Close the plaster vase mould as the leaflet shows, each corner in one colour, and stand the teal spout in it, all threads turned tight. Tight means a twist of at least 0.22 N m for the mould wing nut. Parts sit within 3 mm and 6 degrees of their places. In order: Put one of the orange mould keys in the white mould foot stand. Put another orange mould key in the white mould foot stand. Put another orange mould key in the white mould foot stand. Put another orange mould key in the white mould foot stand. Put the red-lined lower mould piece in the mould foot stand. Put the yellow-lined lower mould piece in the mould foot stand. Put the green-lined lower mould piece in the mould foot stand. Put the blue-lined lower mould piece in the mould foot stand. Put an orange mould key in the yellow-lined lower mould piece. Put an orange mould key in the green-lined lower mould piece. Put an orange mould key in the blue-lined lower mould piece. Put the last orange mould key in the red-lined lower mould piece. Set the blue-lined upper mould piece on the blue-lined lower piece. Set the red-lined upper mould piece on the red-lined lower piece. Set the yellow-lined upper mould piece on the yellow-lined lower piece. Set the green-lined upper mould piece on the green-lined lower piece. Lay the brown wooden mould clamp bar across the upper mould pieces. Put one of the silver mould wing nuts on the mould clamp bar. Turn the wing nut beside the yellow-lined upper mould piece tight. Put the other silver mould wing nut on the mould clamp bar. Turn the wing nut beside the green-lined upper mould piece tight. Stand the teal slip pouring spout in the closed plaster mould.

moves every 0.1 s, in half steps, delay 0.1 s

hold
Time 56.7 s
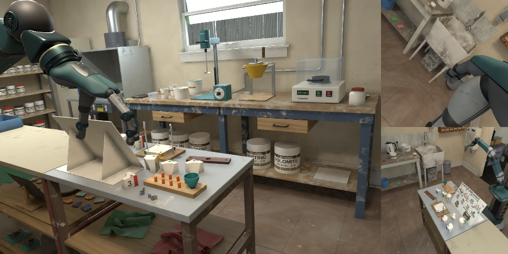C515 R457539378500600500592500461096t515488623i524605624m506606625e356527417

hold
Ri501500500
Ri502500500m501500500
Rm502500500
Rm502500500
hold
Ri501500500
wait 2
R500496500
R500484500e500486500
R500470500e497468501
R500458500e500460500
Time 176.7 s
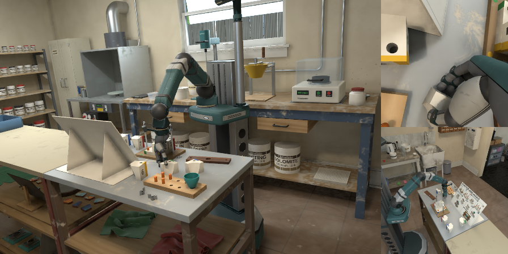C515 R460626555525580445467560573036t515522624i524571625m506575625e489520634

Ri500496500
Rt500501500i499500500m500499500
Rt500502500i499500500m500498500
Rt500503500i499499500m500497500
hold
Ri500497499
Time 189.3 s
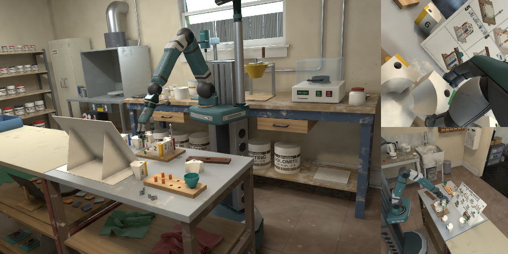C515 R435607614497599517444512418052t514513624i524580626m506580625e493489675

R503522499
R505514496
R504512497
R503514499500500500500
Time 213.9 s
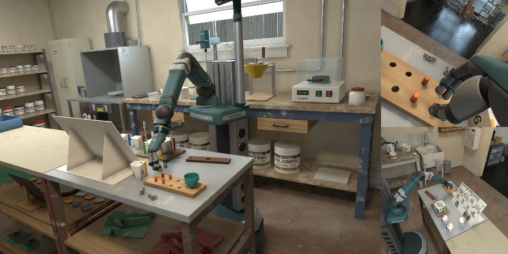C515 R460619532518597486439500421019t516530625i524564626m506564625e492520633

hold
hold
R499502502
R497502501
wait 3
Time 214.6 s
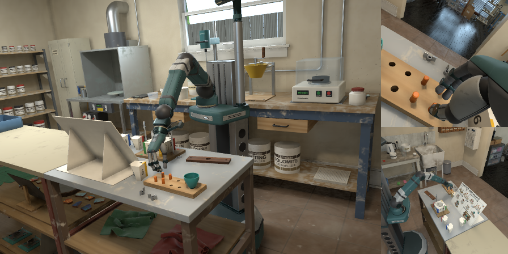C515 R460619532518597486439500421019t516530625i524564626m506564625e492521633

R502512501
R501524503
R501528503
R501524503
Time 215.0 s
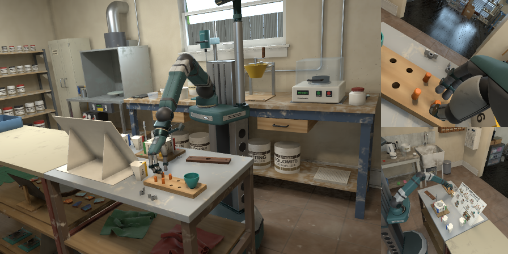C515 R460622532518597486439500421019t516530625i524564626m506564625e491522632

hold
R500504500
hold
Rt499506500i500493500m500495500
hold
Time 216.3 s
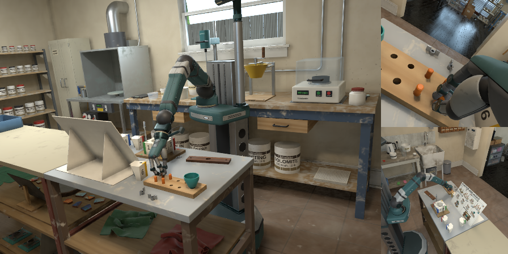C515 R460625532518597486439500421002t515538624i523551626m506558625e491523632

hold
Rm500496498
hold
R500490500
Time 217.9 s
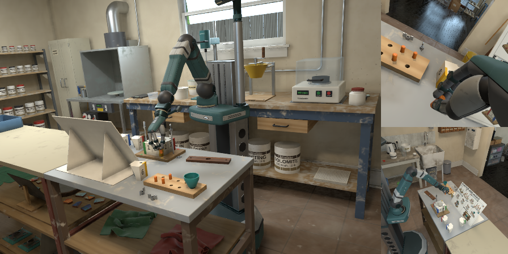C515 R456608570516597484429500429002t516539624i524554625m506558625e494497656

R485478606500512500500
R486482600502512501500
R489486592503512499500
R491496570503510499500
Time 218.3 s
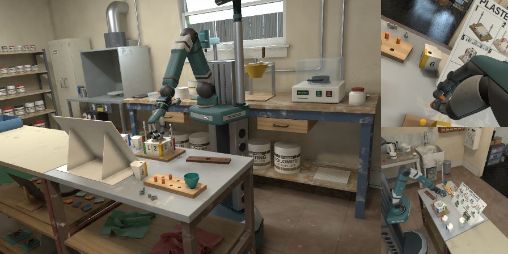C515 R453603592514597482423499436002t516539624i524554625m506558625e498489671

R493508542503506499500
R496512520
R495506509500502500500
R498500504
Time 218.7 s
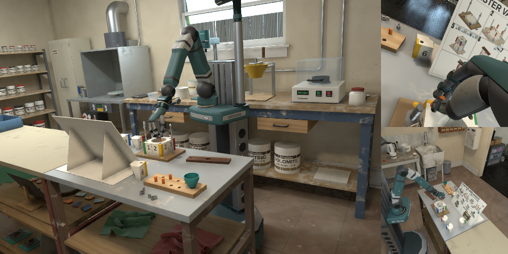C515 R452605600514597482420500439002t516539624i524554625m506558625e500487676

hold
hold
R500502500501492507500
R501504503501486514500
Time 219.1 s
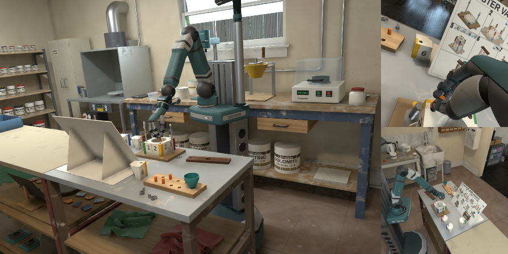C515 R452605600513597482421499439002t516539624i524554625m506558625e499487676

R503504504500484516500
R504504502500484516500
R504504502500486516500
R503506504501486514500
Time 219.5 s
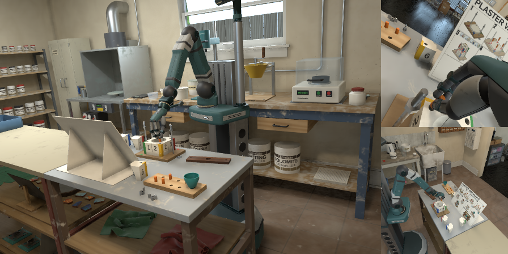C515 R452605601504598483428491431002t516539624i524554625m506558625e500487676

R502508501500492509500
R502512501
R500516500
R500516500500500500500
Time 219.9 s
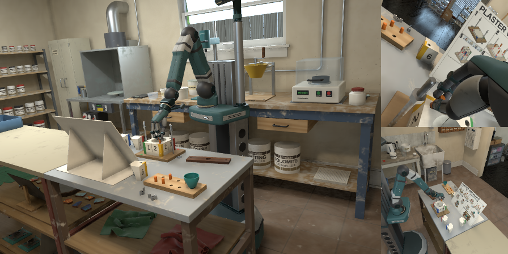C515 R452608601499599483433486427002t516539624i524554625m506558625e499487675

R500516500
R500516500
R500510500t499505499i500499500m499494497
hold
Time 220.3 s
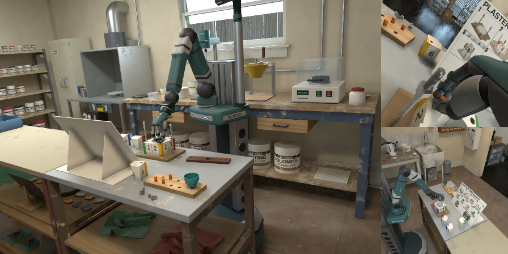C515 R452611601499599483433486427002t516539624i524554625m506558625e497489672

hold
hold
Rt499504499m500495498
Rt500501500i500499500m500498500
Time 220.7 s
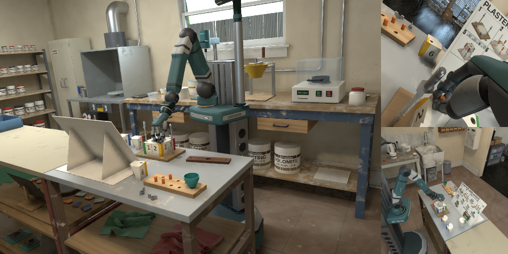C515 R452611601499599483433486427002t515538624i524554626m506558625e497489671

Rt500499500i500501500m500501500
Rt500497500i500504500m500503500
Rt500495500i500506500m500505500
Rt500493500i500512500m500508500
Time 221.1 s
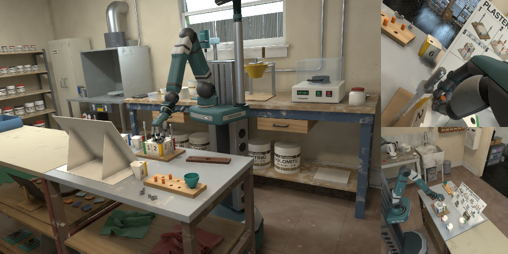C515 R452611601499599483433486427007t515536624i524556625m505560625e497489672

Ri500511500m501508500
Rt500495500i500505500m501502500
Rt500496500i500499500m501498500
hold
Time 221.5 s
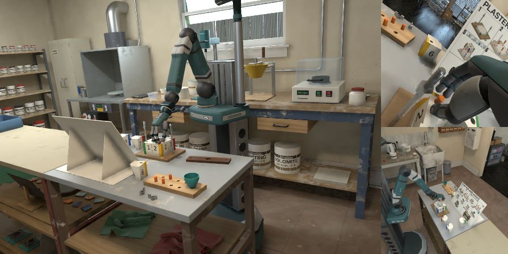C515 R452611601499599483433486427021t515530624i524566626m506567626e497489672

R500496500m500498500
R500480500t500498500
R501466498t500500501
R500468487502496501500t500501500
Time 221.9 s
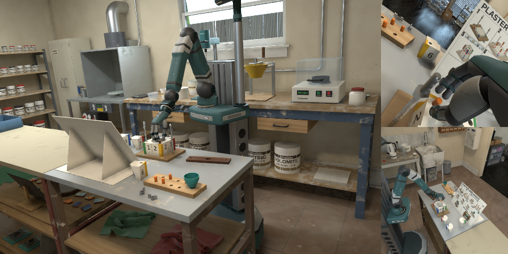C515 R452608601499599483433486427021t515528624i524564625m507564626e498488673

R497480469502494501500
R496494436504490500500
R498504408507484499500
R499510393508482502500
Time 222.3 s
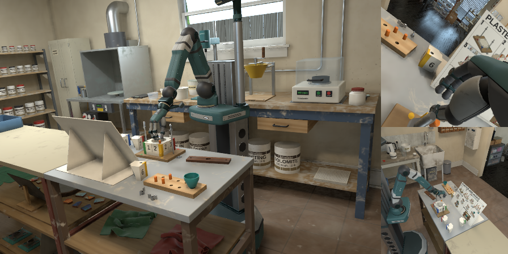C515 R452605591499599486438488422020t515529624i524564625m506564626e499488672

R503514390506482501500
R506514389506484501500
R506516389506484501500
R507518387505484503500
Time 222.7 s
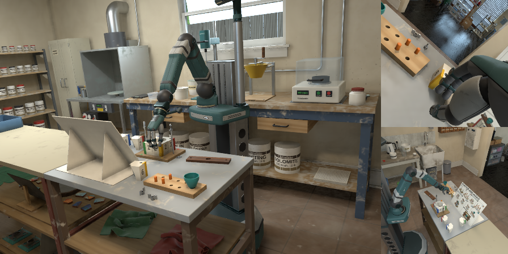C515 R452608567500600492449493414020t515529624i524564625m506564626e494496657

R507518387505484503500
R506518389505486503500
R504520388505486503500
R503524390504488502500
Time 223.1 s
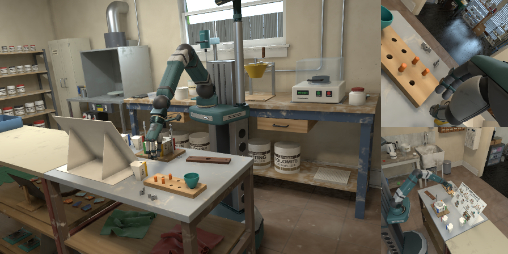C515 R453612543499600497459497409020t515529624i524564625m506564626e492510642

R505526400504488502500
R504528427504492502500
R503528454501494503500
R500518479
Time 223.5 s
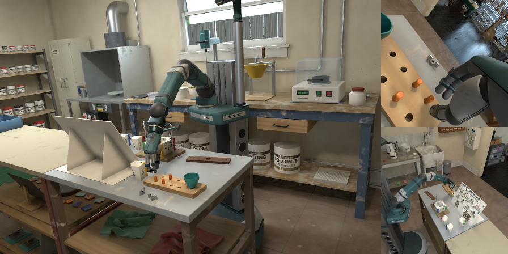C515 R454618525498600502467501406020t515529624i524564625m506564626e490528629

R501506494497500501500
hold
hold
R500512500
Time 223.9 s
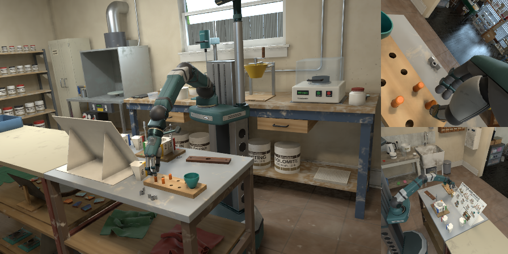C515 R454619523498600501467500406020t515529624i524564625m506564626e490532627

R499522502
R500526500
R502522501
R502512501
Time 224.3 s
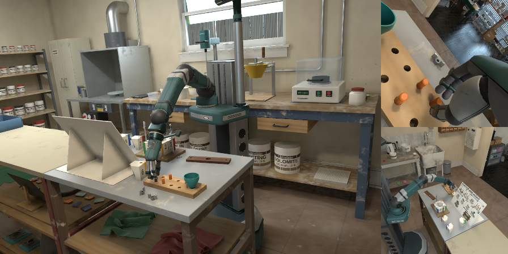C515 R454624523498600501467500406020t515529624i524564625m506564626e489534627

hold
hold
Rt500505500i500495500m500494500
hold
Ri500494500m500494500
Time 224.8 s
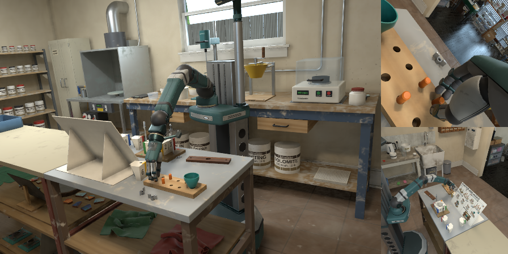C515 R454625523498600500467500406018t515530624i524563626m506563626e489535626

Rt500504500i500494500m500494500
Rt500504500i500494500m500494500
Rt500502500i500494499m500499499
Rt500502499i499498499m500498498
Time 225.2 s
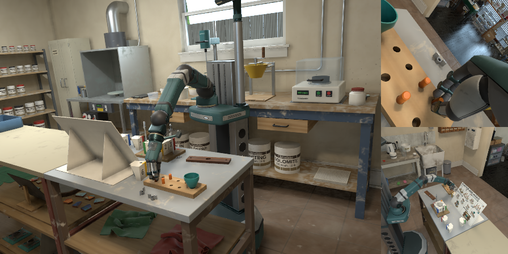C515 R454625523498600500467500406005t515535625i524554626m507556627e489535626

R500502500t500506498i499498499m499496498
Ri499500499
Ri500499500m500496499
hold
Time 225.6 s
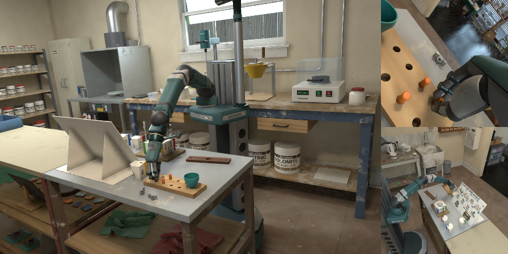C515 R454625523498600500467500406004t515536624i524554625m506556626e489535626

Ri500498499
hold
hold
R500482500
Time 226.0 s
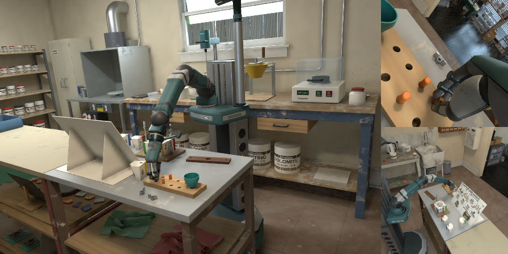C515 R454625523498600500467500406004t515536624i524553625m507556626e489535626

R499466502
R498466508
R496474520500502500500
R489476544500504500500
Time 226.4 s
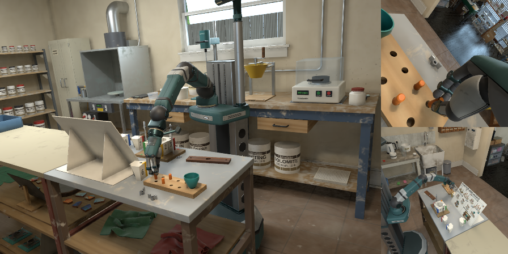C515 R454620524498600500467500406004t515536624i524553625m507556626e490531628

R484472571500506500500
R481472590500508500500
R478476598501510498500t500506498m499495498
R475480600503512499500t500507498
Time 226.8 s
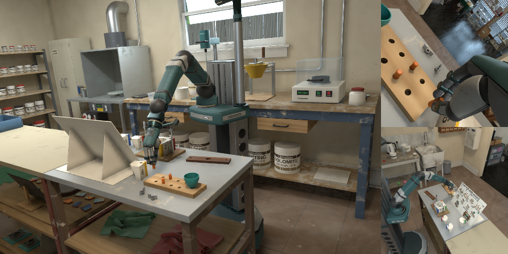C515 R450614540498600500462499407004t515536624i524553625m507556626e490518636

R474480602503512499500
R477480601503512499500
R476482603502512501500m500495497
R474482602502512501500
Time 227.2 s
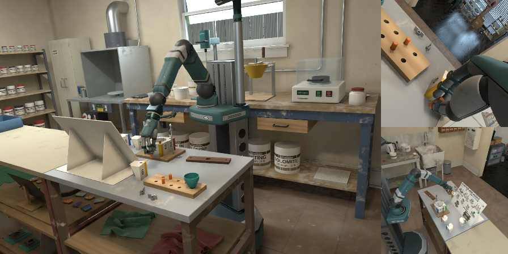C515 R445609562498600500454499411003t516536624i524553625m506556626e490504649

R474482602503514499500
R474482602501516498500
R474482602500516500500
R473482604503516499500
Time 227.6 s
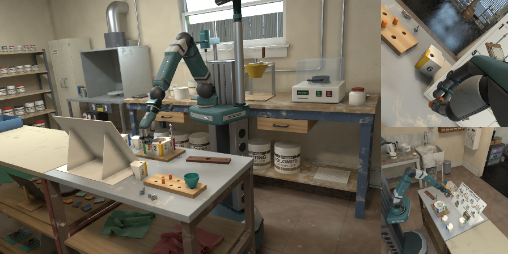C515 R441605584498600500444499417003t516536624i524553625m506555625e492495662

R473484604503516499500
R475490596503516499500
R476496585502516501500
R482506558500512500500
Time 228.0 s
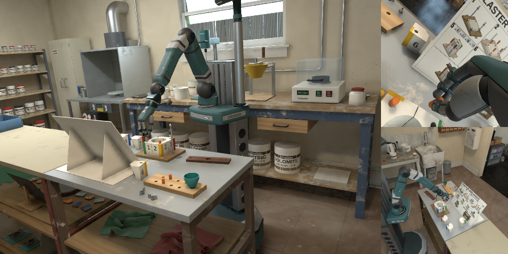C515 R437603603498600501436500423003t516536624i524553625m506555625e495488674

R489512533
R492510514503502499500t499505498i499499500m500495498
Rm500496498
Rt499504499
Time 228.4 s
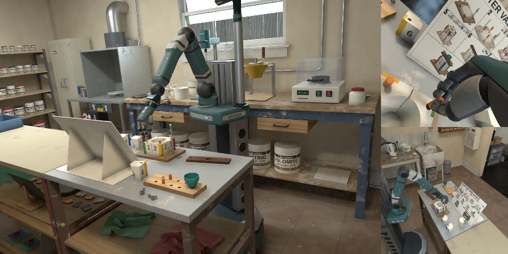C515 R434604611499600501432500427004t516536624i524554625m507555625e495488677

R499498502i500499500
R499500502t499505499
R497506501
R498512499
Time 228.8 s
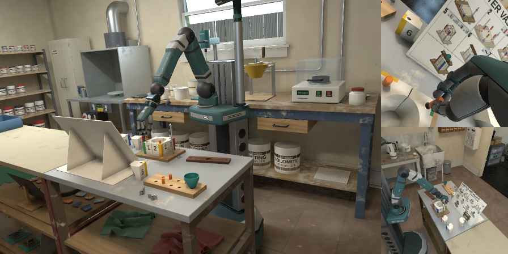C515 R434604612499600502432500427004t515535624i524554625m507555625e495488677

R498514499
R500514500
R499514502
R500516500
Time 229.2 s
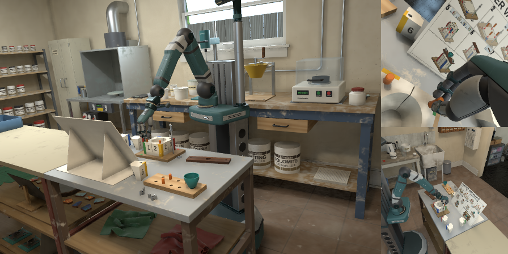C515 R434607611499600502431500427004t515536624i524554625m507556625e493489676

R500516500
R501516503
R499510502
hold
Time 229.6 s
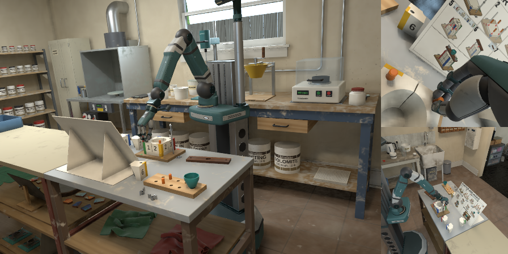C515 R434611612499600502431500427004t515536624i524554625m507556625e491490674

R500500500
hold
Rt499504499m500497499
Rt500501500m500499500
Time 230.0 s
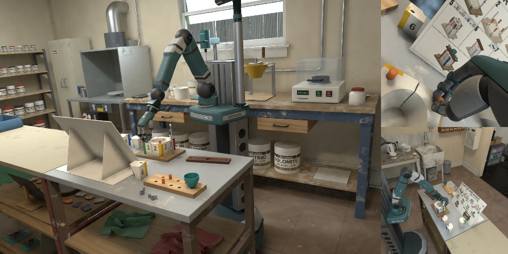C515 R434611612499600502431500427004t515536624i524554625m507556625e491490674

Rt500499500i500501500m500501500
Rt500497500i500504500m500503500
Rt500495500i500506500m500505500
Rt500493500i500510500m500508499
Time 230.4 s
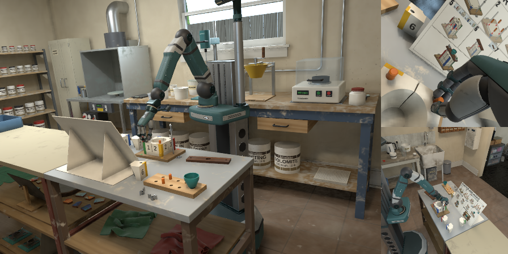C515 R434611612499600502431500427008t515533624i524556625m507558626e491490674

Rt500497500i500507500m500506499
Rm500503500
hold
R500498500
R500496500
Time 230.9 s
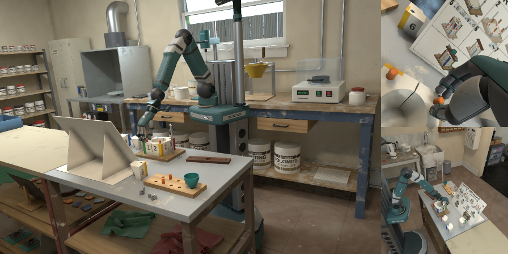C515 R434611612499600502431500427020t515529624i524564625m507565625e491490674

R500482500
R501466498
R505468491499496502500
R510480478501492503500
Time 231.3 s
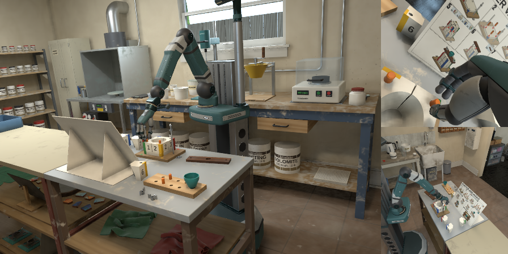C515 R434607611499600502432500427020t515529624i524564625m507564625e493489676

R518492451503484504500
R529500427504476505500
R536506413503472506500
R542510407503470506500
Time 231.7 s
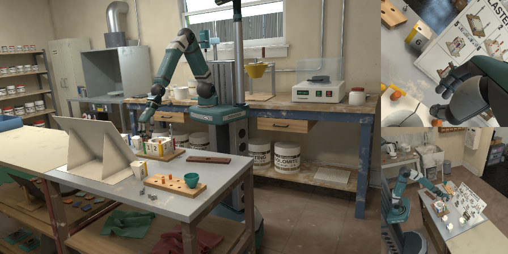C515 R437605602495600503441500419020t515529624i524564625m507564625e494489673

R543512405503470506500
R544512403501472507500
R544512403501472507500
R544512403501474507500
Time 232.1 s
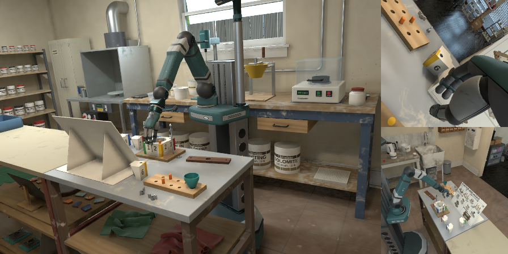C515 R445607582489599504460499408020t515529624i524564625m507564625e493494662

R544514403501474507500
R543514405501474507500
R543514405501476507500
R543516405501476507500
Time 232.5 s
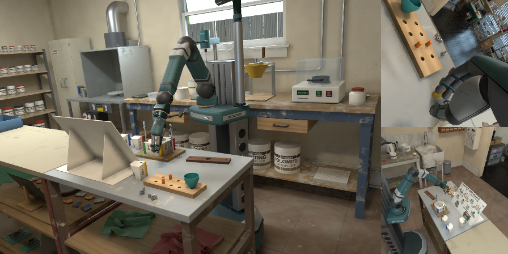C515 R454610561483599503479500402020t515529624i524564625m507564625e494502650

R543516405500476509500
R542516407500478509500
R540518410499480506500
R538522418499482506500
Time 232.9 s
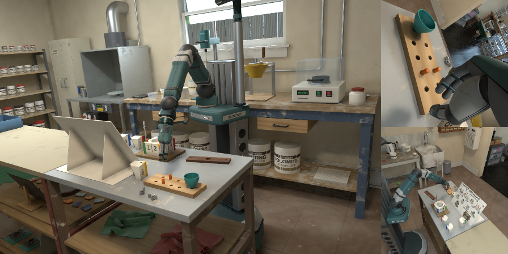C515 R462613541477597501496500400020t515529624i524564625m507564625e496512638

R528524440499486506500
R517522464498492504500
R509514484499496502500
hold
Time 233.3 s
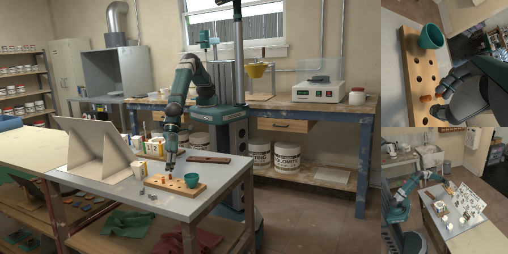C515 R468618527473596499507501400020t515529624i524564625m507564625e497522630

hold
hold
R501512498
R501526498
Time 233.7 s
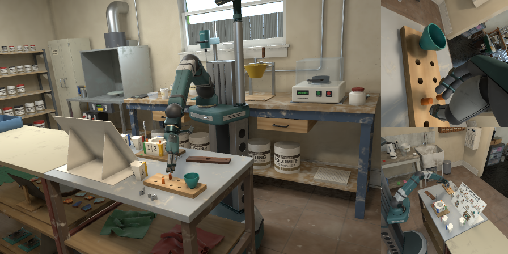C515 R468619527473596498507500400020t515529624i524564625m507564625e498523630

R503530499
R503524499
R502514501
R500506500
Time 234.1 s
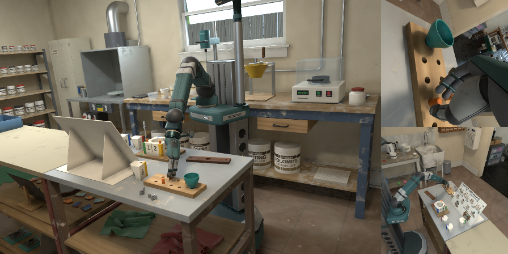C515 R469624526473596498507500400020t515529624i524564625m507564625e497526628

hold
Rt500506500i500496500m500494500
hold
Rt500505500i500496500m500494500
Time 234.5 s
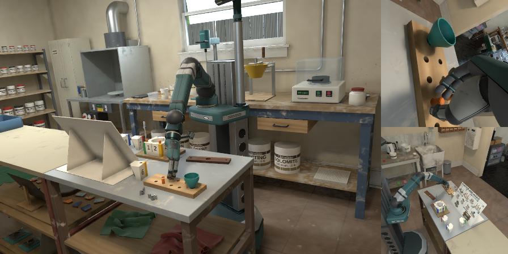C515 R469625526473596498507500400017t515531624i524563625m507563626e497527628

Rt500505500i500496500m500494500
Rt500505500i500496500m500494500
Rt500499500i500495500m500499499
Rt500499499i500495500
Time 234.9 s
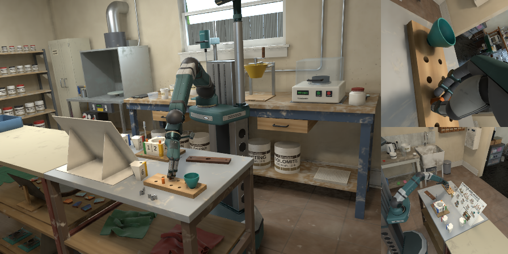C515 R469625526473596498507500400007t515535625i524558625m507557627e497527628

Ri500495500
Rt500504499i500500499m499498499
Rt500508498i499499499m499496499
hold
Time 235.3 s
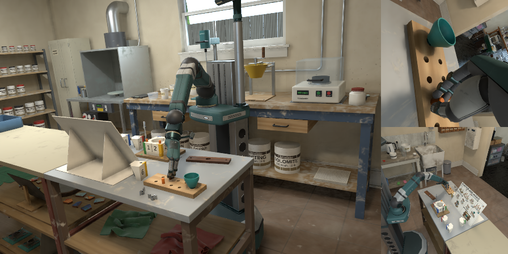C515 R469625526473596498507500400006t515534624i524553625m507557625e497527628

hold
R500482500i499497499
R499466502m500496498
R498462512t499505499
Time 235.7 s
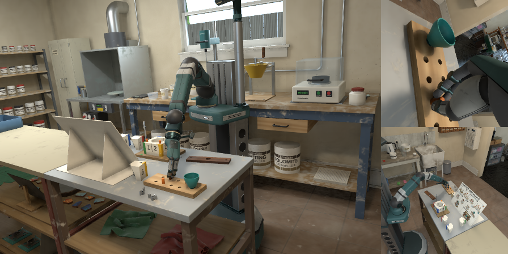C515 R469624526473596498507500400004t516536624i523554625m506556626e497526628

R493468526500502500500
R487464550500504500500
R482458575500506500500
R481456590500508500500
